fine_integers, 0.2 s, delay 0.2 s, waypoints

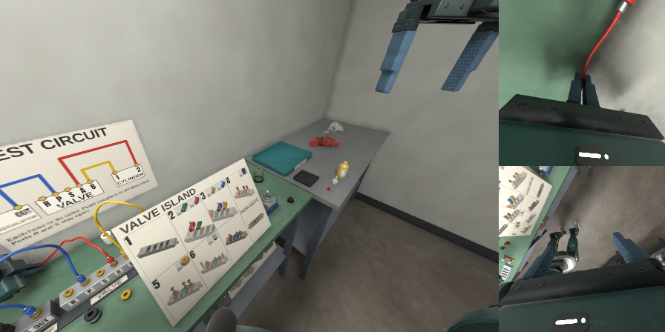R 366 -311 1400, 0 0 -100, 0 -100 0, 110. L 458 619 877, 62 8 -78, 58 62 53, 5. Base. Camera 117 -11 1436, 83 -11 -55, -13 -99 0
36619,-31092,140018,-31416,1,-2,11000,45786,61908,87693,10658,22892,4780,503,0,0,0

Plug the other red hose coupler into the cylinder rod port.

36613,-31077,139974,-31417,-5,1,11000,43431,61660,87706,12157,24146,2259,0,1,-1,-3
